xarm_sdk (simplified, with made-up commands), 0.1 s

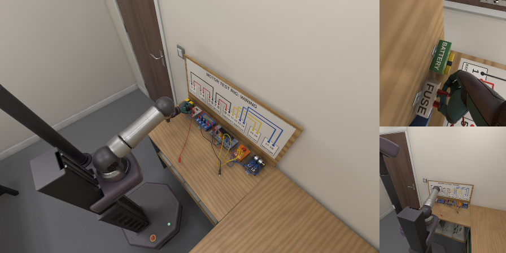R 696 210 868, 72 -54 -44, 61 79 3, 0, tips 16 37 105, 18 58 108, 7 45 62, -10 43 56, -22 42 51. Base. Camera 174 -523 1862, 33 50 -80, 78 -62 -7
arm.set_servo_cartesian([696.2, 210.4, 868.0, 176.4, 63.5, 139.0])
arm.set_gripper_position(0)
arm.move_thumb(15.7, 36.7, 104.9)
arm.move_index(18.4, 57.6, 107.8)
arm.move_middle(6.6, 45.3, 62.5)
arm.move_ring(-10.1, 43.3, 55.6)
arm.move_little(-21.9, 41.7, 50.9)
base.move(0.0, 0.0, 0.0)

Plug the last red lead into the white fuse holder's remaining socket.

arm.set_servo_cartesian([697.1, 210.4, 871.7, 177.4, 63.5, 140.1])
arm.move_thumb(20.8, 57.2, 91.7)
arm.move_index(23.2, 36.2, 93.6)
arm.move_middle(6.6, 44.5, 63.1)
arm.move_ring(-10.2, 43.6, 55.4)
arm.move_little(-21.3, 41.1, 51.7)
base.move(-0.1, 0.0, 0.0)
